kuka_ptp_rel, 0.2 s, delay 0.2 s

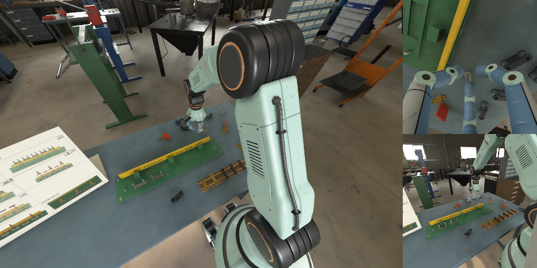R joints 4 23 101 1 50 1, 469 -28 85, -5 1 -100, 99 -9 -5, 21, tips 0 -19 147, 16 9 146, -16 9 146. Torso joints 261. Base. Head -28 52. Camera 40 175 643, 54 -29 -79, -47 -88 0

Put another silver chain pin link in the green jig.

PTP_REL {A1 2.54, A2 2.30, A3 -2.43, A4 0.75, A5 -0.75, A6 -4.29}
GRIP(20.8)
